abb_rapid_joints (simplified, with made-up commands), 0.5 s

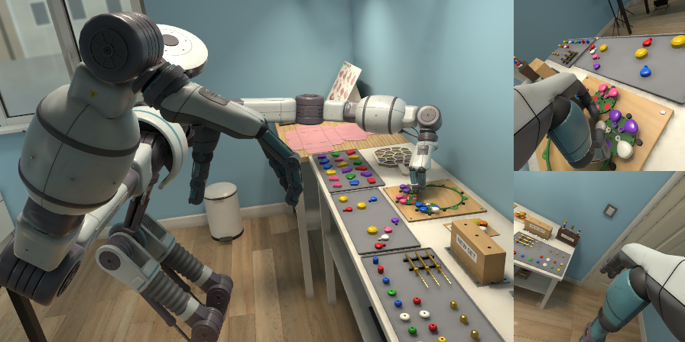R joints 16 82 65 97 87 -105 0, 476 -703 1299, 0 0 -100, 100 0 0, 119, tips 21 -14 152, 30 130 154, 6 130 155. L joints 110 24 -84 47 119 -83 -88, 887 131 874, -1 1 -100, 29 96 0, 13, tips 24 -35 133, 26 -81 135, 9 -54 92. Torso joints 409. Camera 611 -1231 1546, -19 91 -37, 98 15 -13
T_ROB_R: MoveAbsJ [16.5,82.2,64.7,97.3,86.8,-104.8,0.3], v10, fine, tool0;
T_ROB_R: g_MoveTo 119.0;
T_ROB_R: Set_thumb [21.3,-13.6,151.9];
T_ROB_R: Set_index [29.9,129.6,153.6];
T_ROB_R: Set_middle [5.7,130.3,154.5];
T_ROB_L: MoveAbsJ [109.6,23.9,-83.7,47.0,118.7,-83.1,-87.5], v10, fine, tool0;
T_ROB_L: g_MoveTo 12.5;
T_ROB_L: Set_thumb [23.7,-34.7,133.3];
T_ROB_L: Set_index [25.9,-80.9,134.9];
T_ROB_L: Set_middle [8.8,-54.3,92.3];
Set_torso [409.1];

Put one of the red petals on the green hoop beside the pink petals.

T_ROB_R: Set_thumb [21.2,-13.5,151.9];
T_ROB_R: Set_index [30.0,129.5,153.6];
T_ROB_R: Set_middle [5.7,130.2,154.5];
T_ROB_L: MoveAbsJ [111.7,29.9,-87.1,68.4,115.3,-65.7,-59.3], v200, fine, tool0;
T_ROB_L: g_MoveTo 12.7;
T_ROB_L: Set_thumb [23.8,-34.7,133.3];
T_ROB_L: Set_index [25.9,-81.9,134.9];
T_ROB_L: Set_middle [8.8,-54.1,92.1];
